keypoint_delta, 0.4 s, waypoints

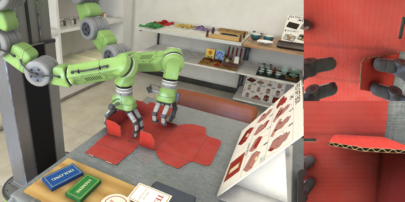R -77 535 886, 0 100 0, -90 0 43, 105, tips 18 -61 146, 18 60 147, -18 59 147, -18 -67 146. L 81 519 917, -6 99 -14, 44 15 89, 44, tips 19 30 131, 18 -30 130, -18 -30 130, -18 30 132. Base. Camera 551, 3 42 91, 100 -6 0

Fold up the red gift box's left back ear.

R502511498485506508493494503t500502501i500500500m500500500r500502501 L508490513498499501498499501t500499499i500499500m500499500r500500499 B500500500
